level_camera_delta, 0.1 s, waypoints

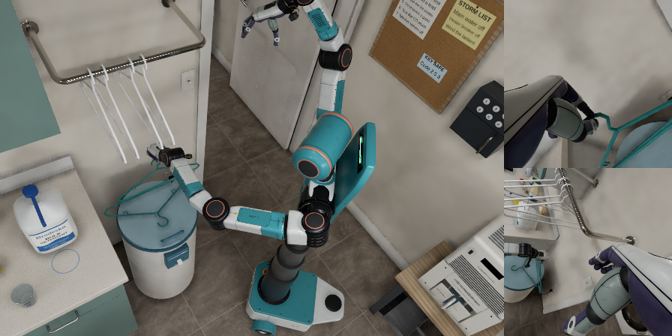R 134 779 1157, 0 100 0, -98 0 20, 93, tips 15 -10 122, 21 103 119, 4 105 123, -13 105 119, -28 101 98. L -234 1400 1080, -27 96 8, 48 20 -85, 0, tips 16 -40 122, 17 -55 121, 6 -36 85, -9 -31 77, -18 -32 68. Camera 2439, 11 79 60, 99 -14 0

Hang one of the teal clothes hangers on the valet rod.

R499500499500500500500 L510470500497506505501t500495499i500501499m500501499r500500499l500500500
